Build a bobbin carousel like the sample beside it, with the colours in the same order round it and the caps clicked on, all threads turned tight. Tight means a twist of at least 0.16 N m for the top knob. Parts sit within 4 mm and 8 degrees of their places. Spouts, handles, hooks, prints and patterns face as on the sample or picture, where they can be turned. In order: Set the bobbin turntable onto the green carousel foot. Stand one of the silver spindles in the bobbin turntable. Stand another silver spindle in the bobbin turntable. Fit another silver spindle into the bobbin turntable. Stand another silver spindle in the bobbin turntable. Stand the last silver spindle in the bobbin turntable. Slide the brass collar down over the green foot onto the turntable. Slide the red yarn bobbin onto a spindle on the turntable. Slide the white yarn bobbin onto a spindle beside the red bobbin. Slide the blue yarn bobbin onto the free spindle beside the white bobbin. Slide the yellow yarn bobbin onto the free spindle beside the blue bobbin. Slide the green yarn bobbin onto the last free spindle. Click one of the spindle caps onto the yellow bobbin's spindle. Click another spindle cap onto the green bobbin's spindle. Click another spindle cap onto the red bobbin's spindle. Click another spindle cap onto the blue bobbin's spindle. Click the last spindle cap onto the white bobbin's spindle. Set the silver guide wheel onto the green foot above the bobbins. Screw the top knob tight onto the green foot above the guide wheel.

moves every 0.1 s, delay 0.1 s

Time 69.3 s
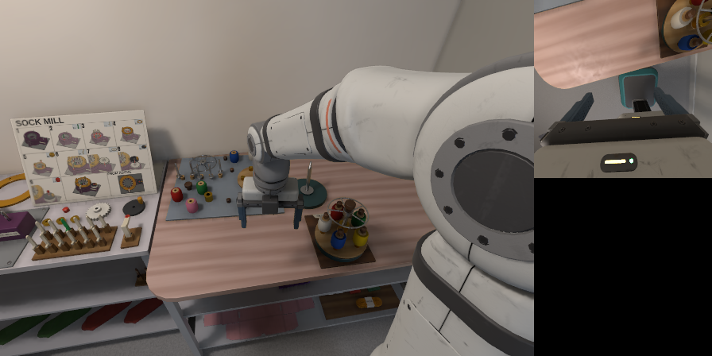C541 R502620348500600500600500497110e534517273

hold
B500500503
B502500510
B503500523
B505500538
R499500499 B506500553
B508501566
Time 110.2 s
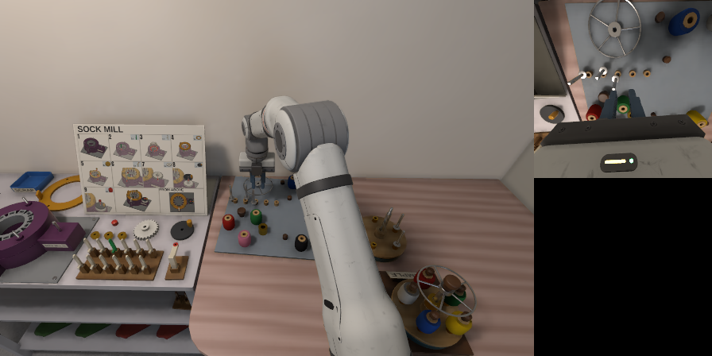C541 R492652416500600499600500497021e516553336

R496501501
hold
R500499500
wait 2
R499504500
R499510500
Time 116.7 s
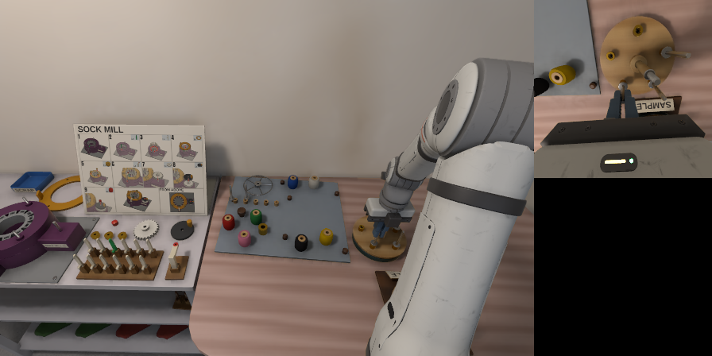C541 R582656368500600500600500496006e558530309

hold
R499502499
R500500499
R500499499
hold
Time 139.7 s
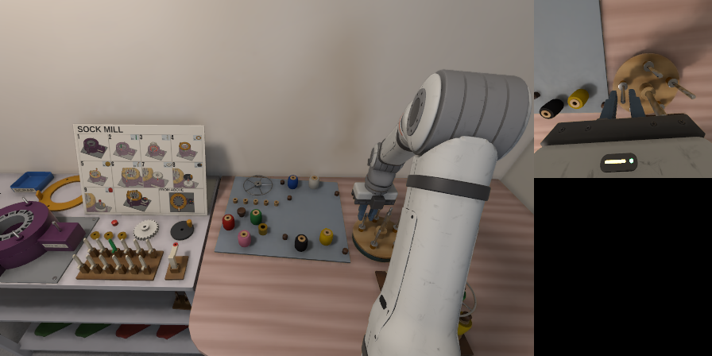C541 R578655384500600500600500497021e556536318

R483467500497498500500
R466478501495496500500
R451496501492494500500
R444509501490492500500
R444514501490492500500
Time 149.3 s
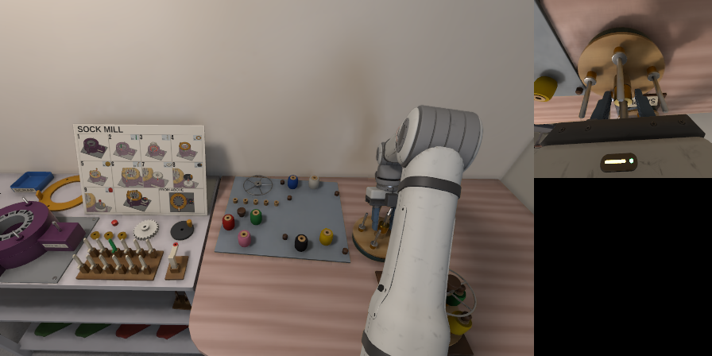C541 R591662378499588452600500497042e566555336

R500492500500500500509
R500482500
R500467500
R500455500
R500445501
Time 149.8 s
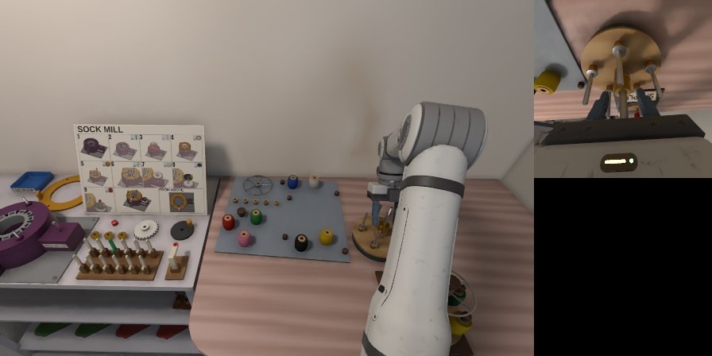C541 R591655378499588452600500497051e565552334

R497445501
R481456502501500500500
R463471504503500500500
R449489505505500500500
R445503506506500500500
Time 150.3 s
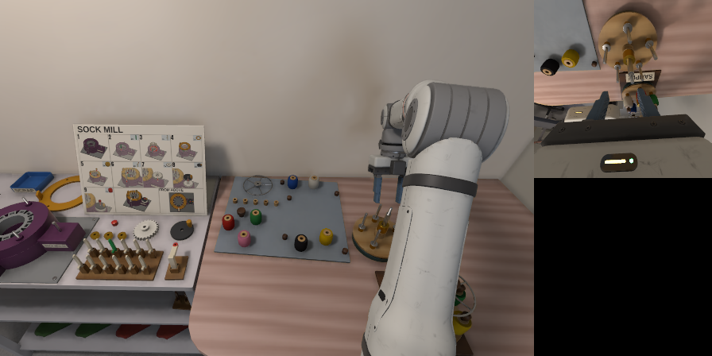C541 R584631379499589454600500497051e559541325

R444512506506500500500
R444515506506501500500
R444516506507501500500
R444515507507500500500
R444515507507500500500
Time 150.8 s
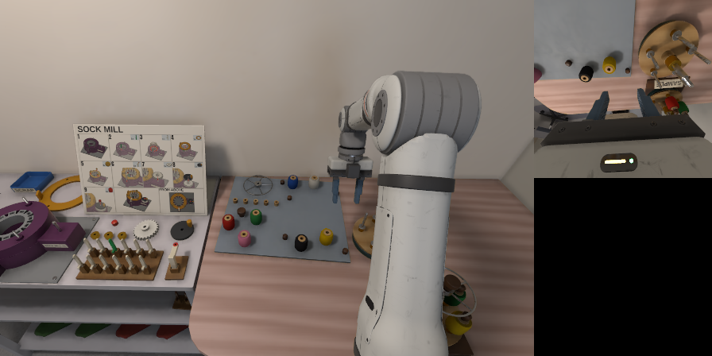C541 R555636382499593464600499497051e546537322

R444516506507500501500
R445516506508500501500
R445516506508500500500
R445516507508500500500
R444516507507500500500
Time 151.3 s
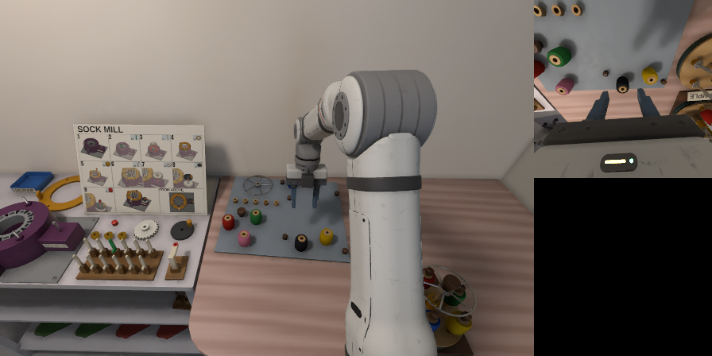C541 R526645386500597477600499497051e533537322

R444515507507500501500
R444515507507500501500
R445516506507500501500
R445516506507500500500
R445515506507500500500
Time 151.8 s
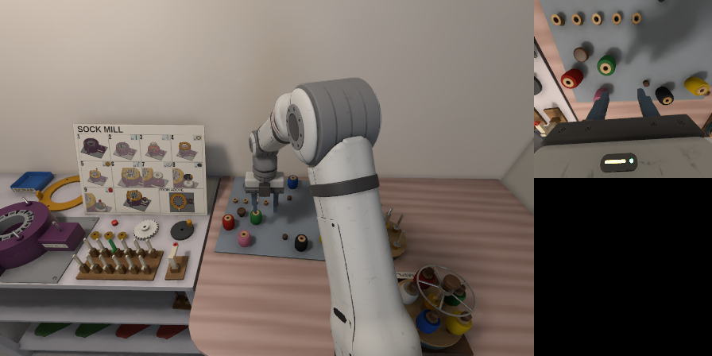C541 R497653389500599489600500497051e519540324

R447514506506500500500
R455513505505500501500
R465510504504500501500
R479505503
R489503501501500500500
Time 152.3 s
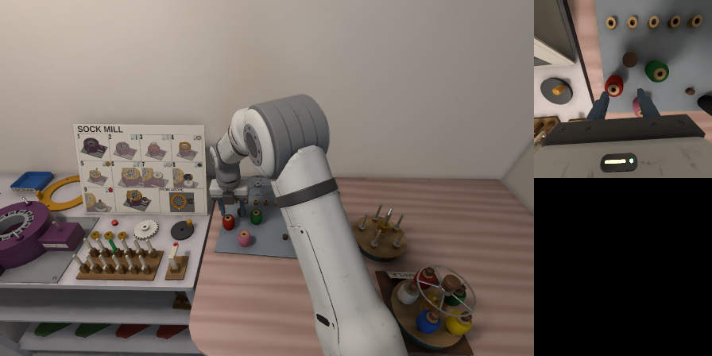C541 R472660392500600499600500497051e506547326

R496501501
hold
hold
hold
hold
R499504500
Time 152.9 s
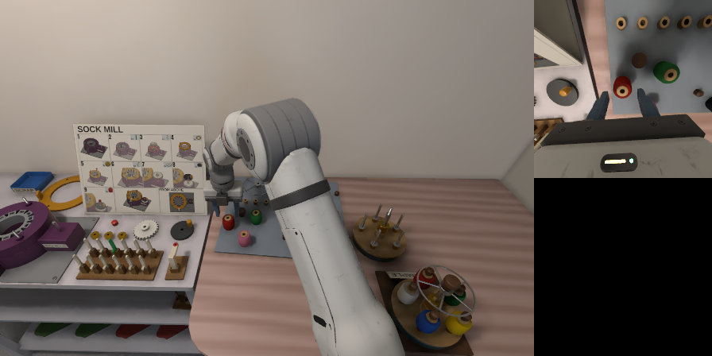C541 R469661393500600500600500497051e504548327

R499508500
R499515499
R500518499
R500516499
R500510500
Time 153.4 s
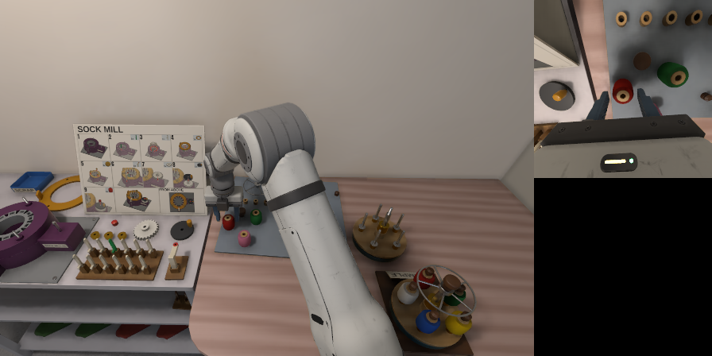C541 R469667393500600500600500497051e503551328

R500505500
hold
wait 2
R500499500500500500485
hold
hold
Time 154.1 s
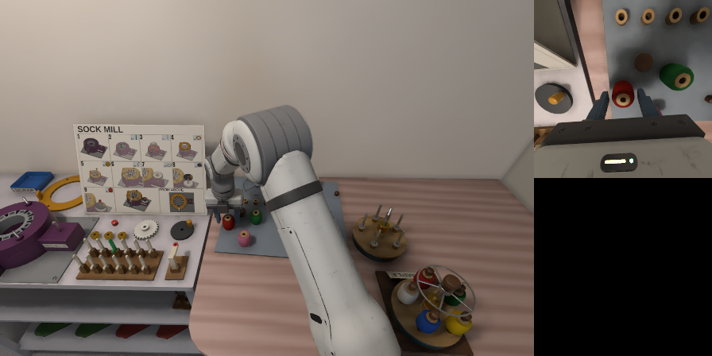C541 R468669393500600500600500497051e502552329

hold
hold
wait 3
R500493500
R502485500
R509472500
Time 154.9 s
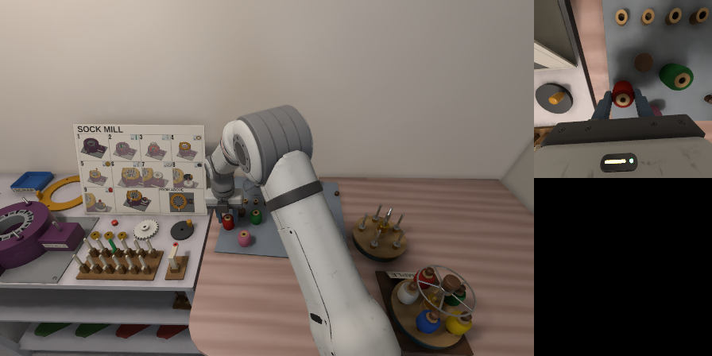C541 R468668393500600500600500497039e502552329

R518465501
R532466501
R544473502
R551481502
R553486502
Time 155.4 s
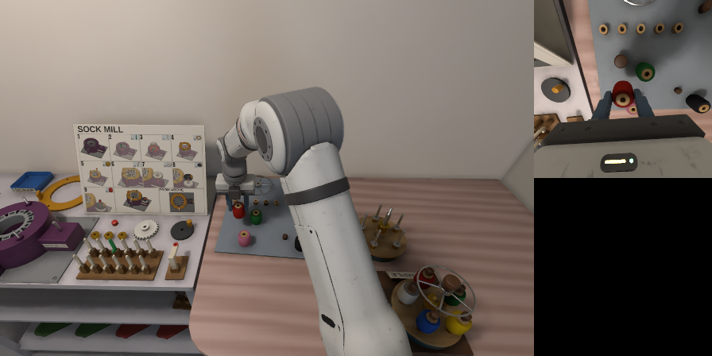C541 R481653393500600500600500497039e512542323

R554490502
R554492502
R554493502
R554493502
R555493502
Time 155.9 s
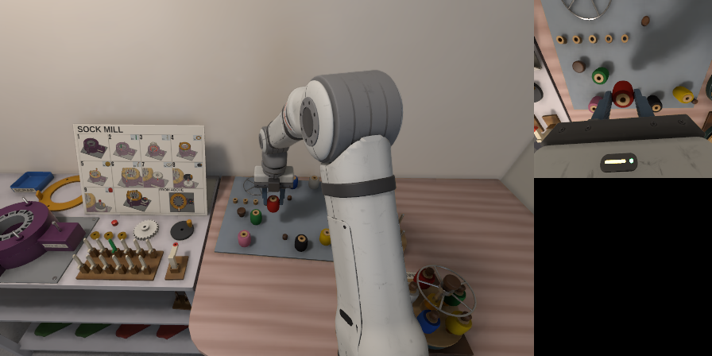C541 R509648394500600500600500497039e525536320

R555493502
R554493502
R554493502
R554492502
R554492502
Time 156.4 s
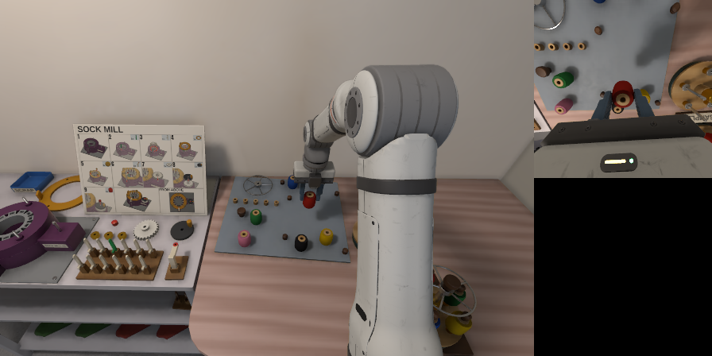C541 R537644395500600500600500497039e538534319

R554493502
R554494502
R555493502
R555493502
R553493502
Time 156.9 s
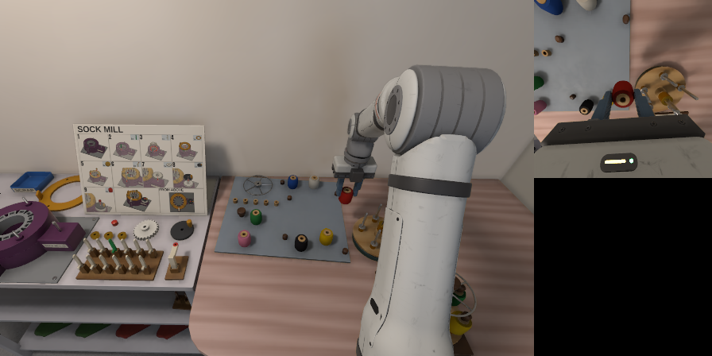C541 R566641396500600500600500497039e550534318

R550494502
R542494502
R532496501
R519498501
R510498500
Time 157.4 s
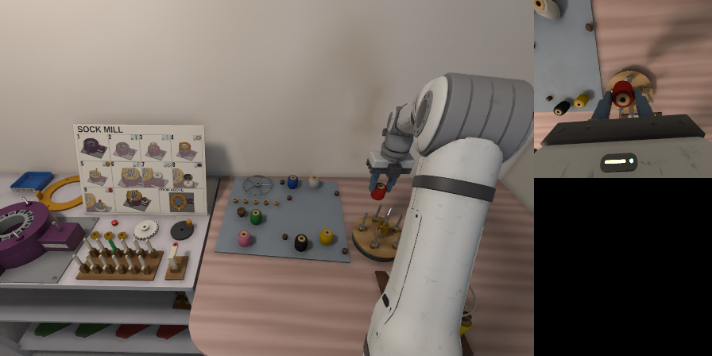C541 R589638397500600500600500497039e560537319

R504499500
hold
R500500500
hold
hold
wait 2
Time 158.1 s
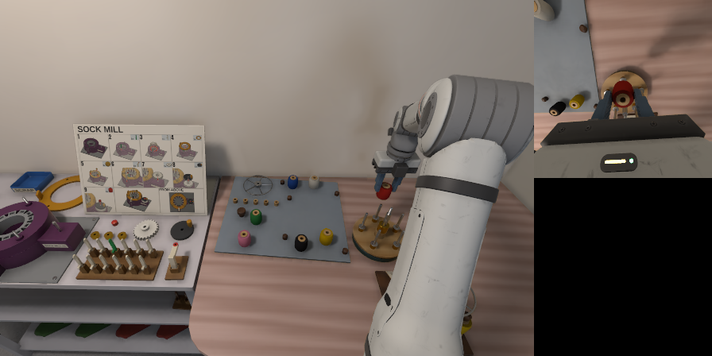C541 R592637397500600500600500497039e561538320

R500504494
R499509489
R499513490
R499516494
R500521498
R500526499
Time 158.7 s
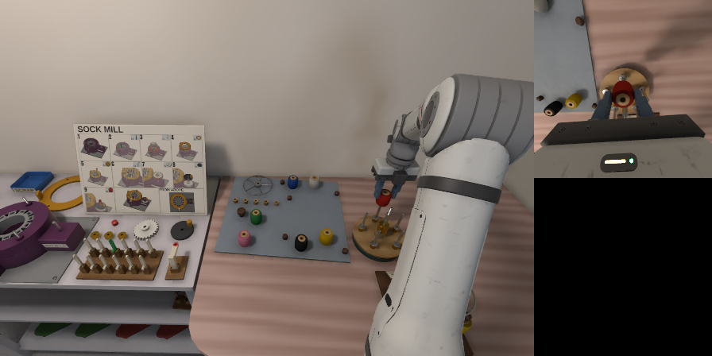C541 R592642393500600500600500497039e562537319

R500530499
R500532499
R500524500
R500514500
R500505499
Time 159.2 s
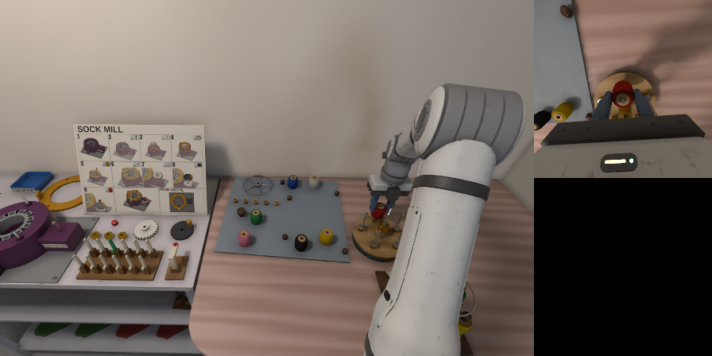C541 R592657393500600500600500497039e564542325

hold
hold
hold
R500501500500500500512
hold
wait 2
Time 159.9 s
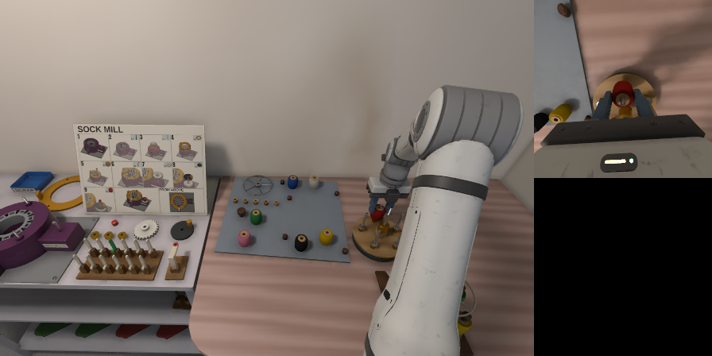C541 R592658393500600501600500497041e564543325

hold
hold
R500499500
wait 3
R500493500
R499484500
R496470503
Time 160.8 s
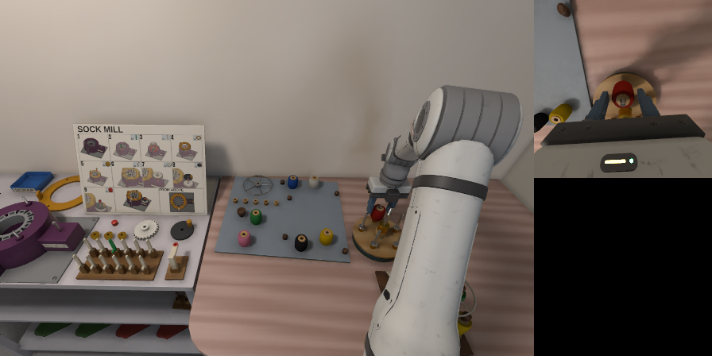C541 R592658393500600500600500497051e564543325

R492463509
R481473522501500500500
R470490534
R463505541502500500500
R462511542503500500500
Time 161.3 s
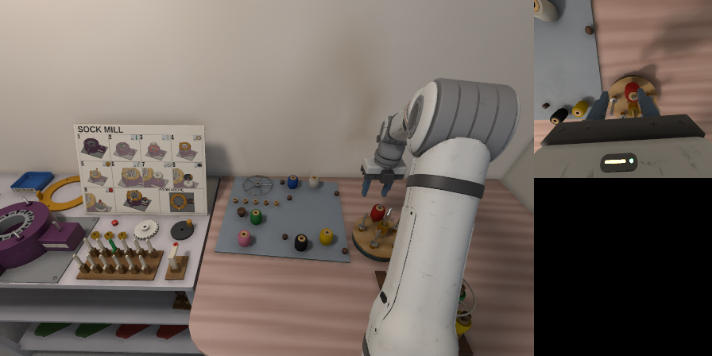C541 R584645402500600501600500497051e559541325

R463514540503500500500
R464516540503500500500
R464518540503500501500
R464517540504500501500
R465516539504500500500
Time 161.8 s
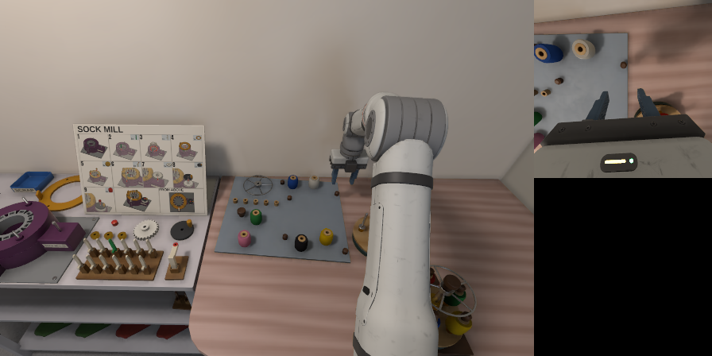C541 R565652423500600506600500497051e551552338

R466515537503500500500
R472513531502500500500
R478510524502500500500
R487506515
R493503508
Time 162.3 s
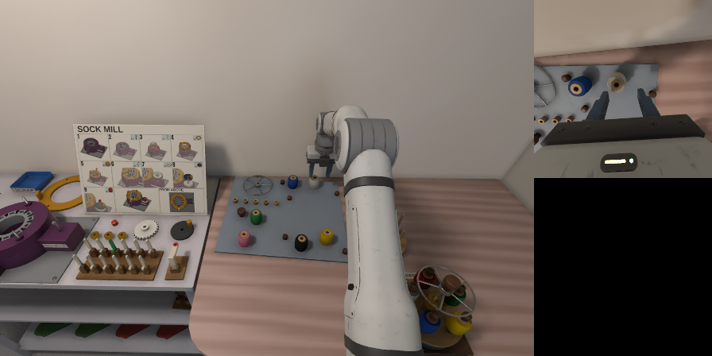C541 R550660440501600510600500497051e544567349

R498501503
hold
hold
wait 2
R500503501
R500508501
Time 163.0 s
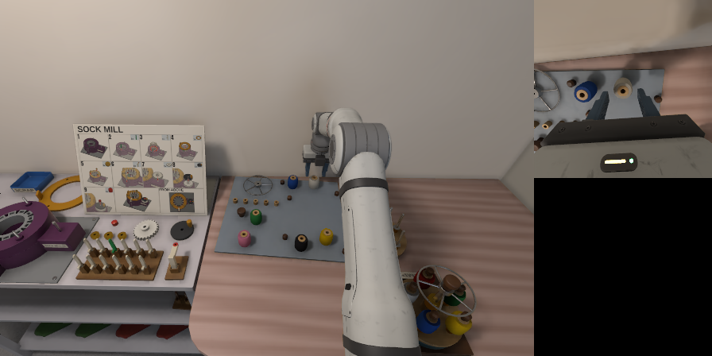C541 R548660443500599510600500497051e543569350

R500515501
R500518500
R500516499
R500510499
hold
